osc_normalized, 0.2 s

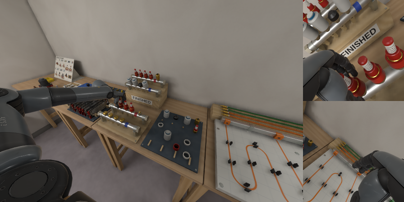R 401 -364 403, -1 0 -100, 100 0 -1, 96, tips 17 -13 122, 29 106 123, 6 107 125, -18 107 121. L 608 477 109, 0 0 -100, -100 8 0, 43, tips 16 -18 124, 26 -78 125, 6 -76 124, -13 -41 61. Base. Head 22 36. Camera 132 33 577, 75 30 -58, 37 -93 0

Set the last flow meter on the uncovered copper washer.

[0.000, 0.000, 0.000, 0.000, 0.000, 0.000, -1.00, 0.000, 0.000, 0.000, 0.000, 0.000, 0.000, 0.000, 0.000, 0.000, 0.000, 0.000, 0.000, 0.001, 0.000, 0.063, 0.000, 0.000, 0.000, 0.48, 0.003, -0.043, -0.006, -0.004, 0.018, -0.003, 0.000, 0.014, -0.003, 0.001, 0.003, 0.012, 0.000, 0.000, 0.000, 0.000, 0.000]
